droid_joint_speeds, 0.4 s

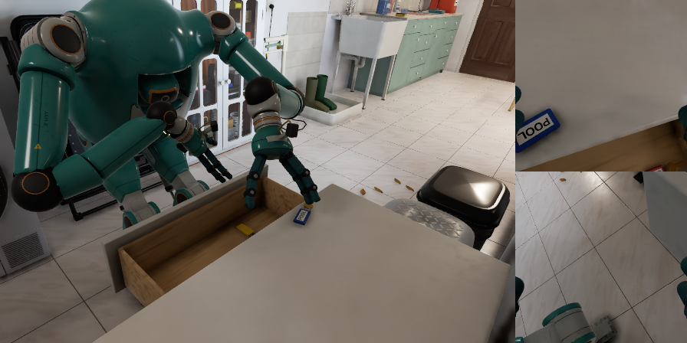R joints 63 42 -58 139 -142 66 -51, 301 66 131, 9 70 -71, 84 -43 -32, 126, tips 0 -75 146, 12 74 147, -12 74 147. L joints 87 29 -43 99 -151 76 -36, 640 -64 224, 63 -37 -68, -33 -92 19, 126, tips 0 75 145, 12 -74 147, -12 -74 147. Torso joints 278. Camera 954 -504 592, -57 65 -50, 73 68 6

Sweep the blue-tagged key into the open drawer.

[0.00, 0.00, 0.00, 0.00, 0.00, 0.00, 0.00, 0.00, 0.000, 0.000, 0.000, 0.000, 0.000, 0.000, 0.000, 0.000, 0.000, -0.01, -0.02, -0.02, -0.03, -0.03, -0.03, 0.01, 0.00, 0.000, 0.000, 0.000, 0.000, 0.000, 0.000, 0.000, 0.000, 0.000, 0.000]
